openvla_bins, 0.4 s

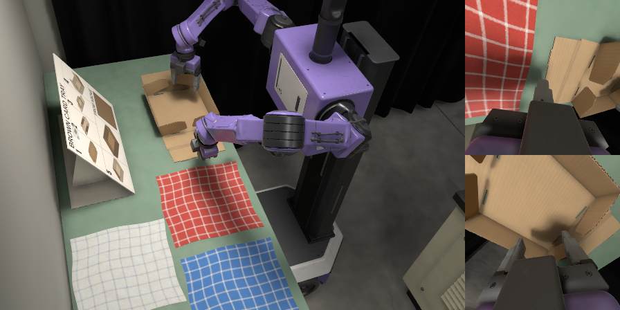R -170 -261 1673, -6 66 75, -91 -35 22, 76. L -100 -4 1516, -18 35 92, -32 -91 28, 0. Base. Camera 1185, 7 -65 -75

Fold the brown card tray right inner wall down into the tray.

141 126 132 133 93 87 231 128 136 136 137 125 131 0 128 128 128
